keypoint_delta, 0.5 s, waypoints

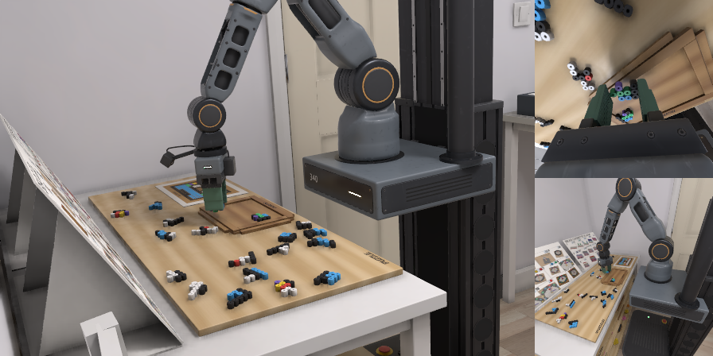R -141 368 1246, 0 100 0, 8 0 100, 39. Base. Camera 1208, -2 25 97, 100 8 0

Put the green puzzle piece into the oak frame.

R535508590528501513474500491
